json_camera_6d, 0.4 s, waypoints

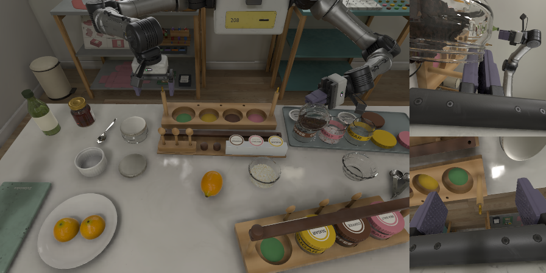R -156 -148 751, 0 68 74, -100 0 1, 94. L 343 -115 765, -91 40 -6, -26 -69 -67, 5. Base. Camera 646, -1 -68 -74
{"right": {"position": [-0.156, -0.148, 0.751], "rotation": [-0.011, 0.737, -0.675, -1.000, -0.005, 0.011], "gripper": 0.094}, "left": {"position": [0.343, -0.115, 0.765], "rotation": [0.313, 0.596, -0.740, -0.261, -0.695, -0.670], "gripper": 0.005}, "base": [0.000, 0.000, 0.000]}

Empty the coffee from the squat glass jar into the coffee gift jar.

{"right": {"position": [-0.156, -0.148, 0.751], "rotation": [-0.011, 0.737, -0.675, -1.000, -0.005, 0.011], "gripper": 0.094}, "left": {"position": [0.343, -0.117, 0.769], "rotation": [0.315, 0.553, -0.771, -0.246, -0.737, -0.629], "gripper": 0.000}, "base": [0.000, 0.000, 0.000]}
